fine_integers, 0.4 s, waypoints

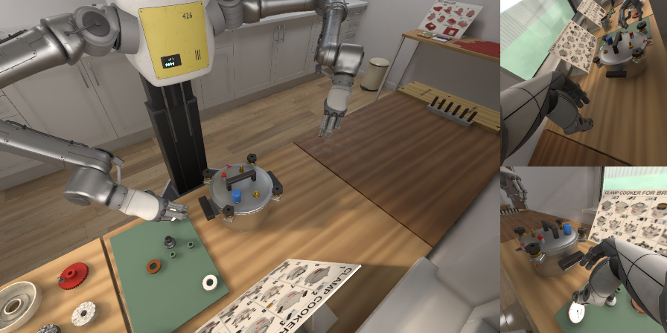R 497 -263 115, -16 57 -81, 93 37 8, 56, tips 13 15 134, 26 87 135, 7 87 135, -11 43 71. L 603 270 232, 0 0 -100, -57 82 0, 32, tips 15 -27 135, 26 -74 136, 7 -75 136, -11 -43 71. Base. Camera 956 -342 703, -55 44 -71, 61 79 2
49685,-26318,11536,-14391,-21762,-5591,5628,1272,1474,13380,2571,8703,13524,704,8742,13531,-1055,4332,7110,60272,26987,23206,9459,-29947,35,3170,1460,-2665,13450,2564,-7429,13593,699,-7481,13552,-1082,-4336,7139,0,0,0

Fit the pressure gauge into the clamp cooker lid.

46634,-30795,6474,-14646,-19680,-7418,5633,1218,1468,13374,2546,8752,13523,702,8676,13475,-1063,4314,7120,60260,26963,23217,9455,-29943,49,3157,1445,-2677,13449,2565,-7425,13594,698,-7474,13547,-1080,-4336,7149,-8,-12,-2
